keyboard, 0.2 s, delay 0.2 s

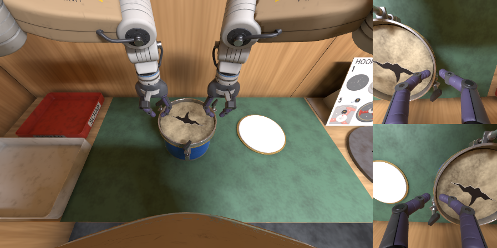R 109 398 339, 0 100 0, -100 0 0, 17, tips 0 -17 146, 0 16 146. L -102 398 340, 0 100 0, -100 0 0, 16, tips 0 17 146, 0 -17 146. Base. Head 0 53. Camera 580, 0 80 59, 100 0 0

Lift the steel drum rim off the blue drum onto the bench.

R> f5 L> f6
